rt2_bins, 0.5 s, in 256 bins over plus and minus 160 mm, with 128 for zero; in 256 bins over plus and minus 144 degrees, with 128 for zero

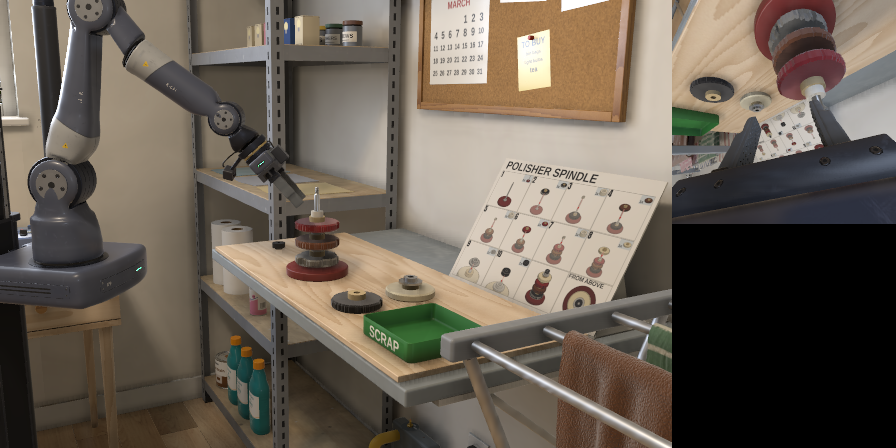R 550 106 1031, 64 14 -75, -21 98 0, 60. Base. Camera 950 -1282 1277, -22 95 -21, 98 22 0

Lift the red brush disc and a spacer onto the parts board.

0 122 155 130 128 128 131 116 128 128 128
